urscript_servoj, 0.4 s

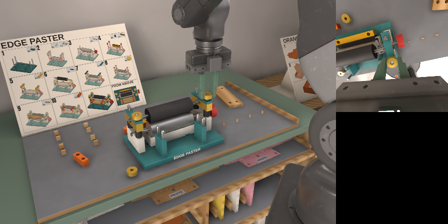R joints 24 30 102 0 48 18, 408 -225 964, 0 0 -100, -67 -74 0, 24. Torso joints 486. Base. Camera 122 483 1319, 44 -76 -48, -87 -49 -4
servoj([0.4155, 0.5225, 1.7743, -0.0017, 0.8423, 0.3174])
rq_move(199)
set_torso([0.486])
set_base([0.000, 0.000, 0.0000])

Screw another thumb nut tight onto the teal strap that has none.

servoj([0.4139, 0.5225, 1.7773, -0.0030, 0.8417, 1.2811])
rq_move(255)
set_base([0.000, 0.000, 0.0001])
